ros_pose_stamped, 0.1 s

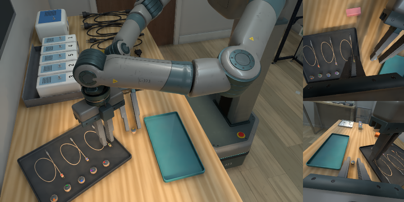R 602 451 21, 0 84 -55, 100 0 0, 26. L 689 484 27, 0 0 -100, -90 -44 0, 14. Camera 673 958 605, -19 -71 -68, -97 26 0
right_pose: {position: {x: 0.6020, y: 0.4511, z: 0.0209}, orientation: {x: -0.621, y: -0.622, z: -0.335, w: 0.338}}
right_gripper: {position: 0.0263}
left_pose: {position: {x: 0.6891, y: 0.4839, z: 0.0267}, orientation: {x: 0.847, y: -0.531, z: -0.001, w: 0.002}}
left_gripper: {position: 0.0136}

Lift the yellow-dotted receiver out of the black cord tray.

right_pose: {position: {x: 0.6015, y: 0.4523, z: 0.0192}, orientation: {x: -0.621, y: -0.622, z: -0.336, w: 0.337}}
left_pose: {position: {x: 0.6900, y: 0.4839, z: 0.0181}, orientation: {x: 0.847, y: -0.532, z: 0.000, w: 0.001}}
